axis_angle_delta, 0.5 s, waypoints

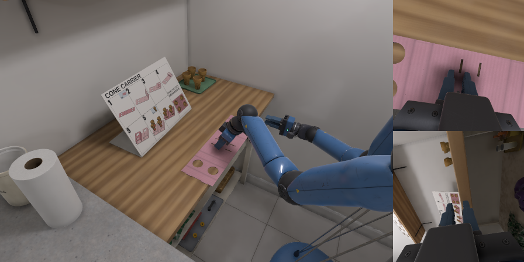R 548 -363 863, 99 16 0, 0 0 -100, 20. L 617 -40 880, 45 8 -89, 17 -99 0, 20. Base. Camera 193 610 1591, 50 -58 -64, -76 -65 0

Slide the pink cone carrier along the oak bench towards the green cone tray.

right position: 0.1 0.0 -0.1; rotation: 0.62 0.74 0.24 0.1
left position: -0.3 -5.5 -0.3; rotation: -0.45 0.73 -0.52 0.3; gripper: 2.0
base: 0.0 0.0 0.0
